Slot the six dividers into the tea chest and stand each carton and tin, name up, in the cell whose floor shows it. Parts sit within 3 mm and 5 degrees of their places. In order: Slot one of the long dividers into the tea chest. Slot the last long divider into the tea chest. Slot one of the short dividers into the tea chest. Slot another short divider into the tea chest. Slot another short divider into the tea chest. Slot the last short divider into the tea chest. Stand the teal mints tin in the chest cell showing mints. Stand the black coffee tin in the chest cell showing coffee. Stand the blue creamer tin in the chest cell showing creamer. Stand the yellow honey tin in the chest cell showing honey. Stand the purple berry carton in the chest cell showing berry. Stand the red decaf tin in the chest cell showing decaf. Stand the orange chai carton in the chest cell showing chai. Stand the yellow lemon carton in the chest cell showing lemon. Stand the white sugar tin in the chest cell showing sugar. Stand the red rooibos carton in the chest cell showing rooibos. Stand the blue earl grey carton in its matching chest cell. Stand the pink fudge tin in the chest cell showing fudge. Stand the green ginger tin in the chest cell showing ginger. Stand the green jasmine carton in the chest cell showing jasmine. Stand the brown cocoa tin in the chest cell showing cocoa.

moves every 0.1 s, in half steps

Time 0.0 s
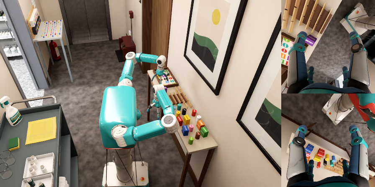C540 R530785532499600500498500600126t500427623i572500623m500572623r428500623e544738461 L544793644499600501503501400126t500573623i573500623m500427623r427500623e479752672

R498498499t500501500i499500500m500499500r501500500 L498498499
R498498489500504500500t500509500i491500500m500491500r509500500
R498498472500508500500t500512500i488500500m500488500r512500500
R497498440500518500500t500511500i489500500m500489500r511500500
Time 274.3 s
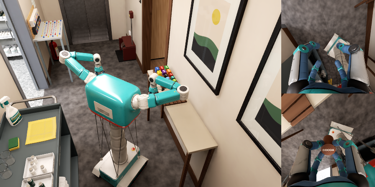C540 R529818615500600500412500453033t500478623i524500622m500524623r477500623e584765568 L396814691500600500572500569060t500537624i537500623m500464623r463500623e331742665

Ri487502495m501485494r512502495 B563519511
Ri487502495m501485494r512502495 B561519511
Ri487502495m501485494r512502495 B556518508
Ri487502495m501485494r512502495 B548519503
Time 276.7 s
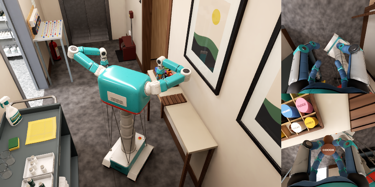C540 R549817683500600499428499431033t500477623i524500623m500524623r477500623e597767629 L405814718500600500565500576060t500537624i537500623m500464623r463500623e343742686

R518496626500476500500i487502495m502485494r512502495
R520500627502476501500i487502495m502485494r512502495
R519506624503476499500i487502495m502485494r512502495
R514522607503478499500i487502495m502485494r512502495
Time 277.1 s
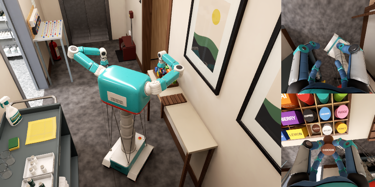C540 R554818711500600499442499419033t500477623i524500623m500524623r477500623e583769646 L405814718500600500565500576060t500537624i537500623m500464623r463500623e343742686

R511538583503482499500i487502495m502485494r512502495
R508542549i487502495m502485494r512502495
R504534519i487502495m502485494r512502495e482510512
R501518503i487502495m502485494r512502495
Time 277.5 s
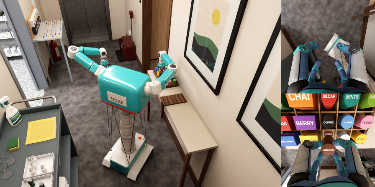C540 R555827724500600500448500414033t500477623i524500623m500524623r477500623e573772653 L405814718500600500565500576060t500537624i537500623m500464623r463500623e343742686

R498502499500500500500i487502495m502485494r512502495
Ri487502495m502486494r512502495
Ri487502495m502486494r512502495
Ri487502494m502486494r512502495
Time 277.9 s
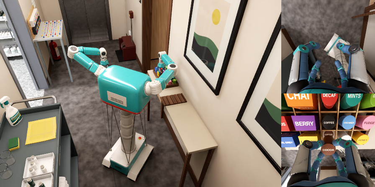C540 R555827724500600500449500414033t500477623i524500622m500524623r477500623e573772654 L405814718500600500565500576060t500537624i537500623m500464623r463500623e343742686

Ri487502495m502486495r512502495
Ri487502495m502486495r512502495
Ri487502495m502486495r512502495
Ri487502495m502485494r512502495
Ri487502495m502485494r512502495
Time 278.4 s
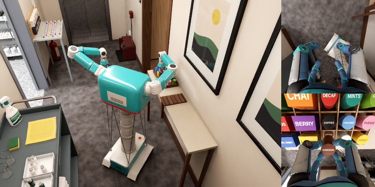C540 R555827724500600500448500414033t500477623i524500622m500524623r477500623e573772654 L405814718500600500565500576060t500537624i537500623m500464623r463500623e343742686

Ri487502495m502485494r512502495
R501504498i487502495m502486494r512502495
R504512498502500501500i487502495m502486494r512502495
R504524498i487502495m502486495r512502495
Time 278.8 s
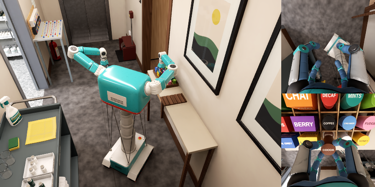C540 R556829724500600500448500414033t500477623i524500622m500524623r477500623e573773653 L405814718500600500565500576060t500537624i537500623m500464623r463500623e343742686

R502534497503500499500i487502495m502486495r512502495
R499536497503500499500i487502495m502486495r512502495
R501532498i487502495m502485494r512502495
R500522500i487502495m502485494r512502495
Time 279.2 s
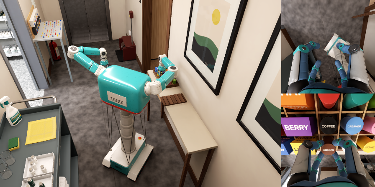C540 R556837724499600502448501414033t500477623i524500623m500524623r477500623e574778652 L405814718500600500565500576060t500537624i537500623m500464623r463500623e343742686

R498512499t500507497i489502496m502488496r509502496
R499504497t500503499i496501499m501495499r504501499
Rt500499500i501500500m500501500r499500500
Rt500498500i502500500m500502500r498500500
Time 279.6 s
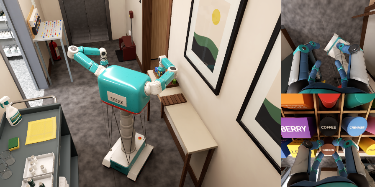C540 R556839724499600502448501414034t500476623i524500623m500524623r476500623e573779652 L405814718500600500565500576060t500537624i537500623m500464623r463500623e343742686

Rt500497500i503500500m500503500r497500500
Rt500496500i504500500m500504500r496500500
Ri503500500
Rt500497500
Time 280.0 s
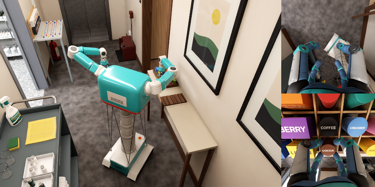C540 R556839723499600502448501414042t500472624i528500623m500528623r472500623e574779652 L405814718500600500565500576060t500537624i537500623m500464623r463500623e343742686

hold
Rr499500500
hold
hold
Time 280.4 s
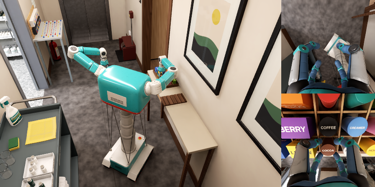C540 R556839723499600502448501414045t500471624i529500623m500529623r471500623e574779652 L405814718500600500565500576060t500537624i537500623m500464623r463500623e343742686

R498480499500502500500
R496462495500510500500
R492442490500532500500
R490430483499556502500t500496499i504500500m500504499r496500500
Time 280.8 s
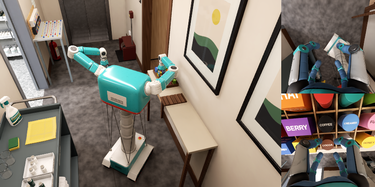C540 R555832723500600502439501421045t500471624i529500623m500529623r471500623e575776652 L405814718500600500565500576060t500537624i537500623m500464623r463500623e343742686

R483420479497570501500t500488499i513500500m500512499r488500500
R483420476498574499500t500480500i520500500m500520500r480500500e512454493
R483426476498570499500t500481500i520500500m500520500r480500500
R484436477497560501500
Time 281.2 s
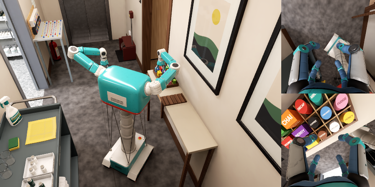C540 R552816718500600500407500463080t500453623i545500623m500546623r454500623e578767650 L405814718500600500565500576060t500537624i537500623m500464623r463500623e343743686

R489454485500542500500
R492474490500526500500
R496486495
hold
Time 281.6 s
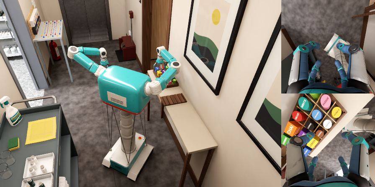C540 R550809716500600500401500484091t500447623i552500623m500552623r448500623e578763649 L405814718500600500565500576060t500537624i537500623m500464623r463500623e343743686

R501498498500500500500
hold
hold
hold
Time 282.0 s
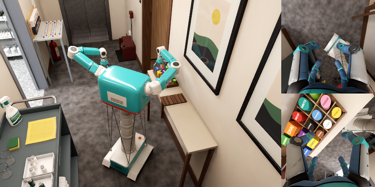C540 R550809716500600500401500484091t500447623i552500623m500552623r448500623e578763649 L405814718500600500565500576060t500537624i537500623m500464623r463500623e343743686

hold
hold
R498496499
hold
